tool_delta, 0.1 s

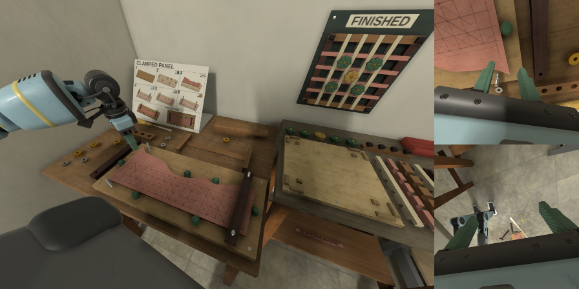R 464 273 -66, 0 100 0, 88 1 -47, 110. L -313 348 403, 0 100 -1, -69 1 72, 42. Base. Head 29 41. Camera 1228, 0 66 75, 100 0 0

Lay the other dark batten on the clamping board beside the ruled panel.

R500500500 L507529507500500481500 B500500500
